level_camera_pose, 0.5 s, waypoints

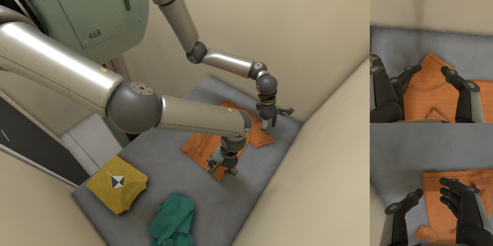R 140 711 266, -1 100 0, -75 0 66, 34, tips 0 -26 145, 23 25 147, 0 26 147, -23 26 147. L 389 697 451, 33 90 -28, -66 1 -75, 40, tips 0 30 145, 23 -101 131, 0 -28 147, -23 -103 129. Base. Camera 785, -1 82 57, 100 2 0
R535678317499600500425500566034t500500500i500500500m500500500r500500500 L597674363533590472434501425040t500500500i500500500m500500500r500500500 B500500500

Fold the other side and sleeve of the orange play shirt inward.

R536679316499600500425499566034i500500501 L598675362532591472434501425041i500497498
